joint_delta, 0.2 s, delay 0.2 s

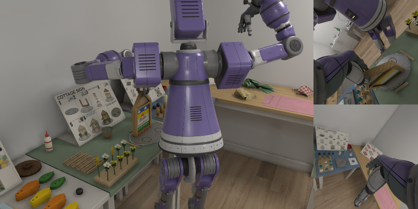R joints 136 82 -64 109 -82 113 -152, 301 -383 588, 0 0 -100, 100 0 0, 96, tips 15 -12 123, 21 106 124, 4 106 125, -13 107 122. L joints 76 65 -66 119 108 -77 -89, 349 172 257, 30 -9 -95, 66 74 13, 19, tips 16 -30 126, 21 -64 127, 3 -64 128, -10 -40 66. Torso joints 521. Base. Camera -1110 313 799, 91 -14 -39, -15 -99 0

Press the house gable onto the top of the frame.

L503499502502501498505485t501477493i499512497m501509497r500500500 B500500500
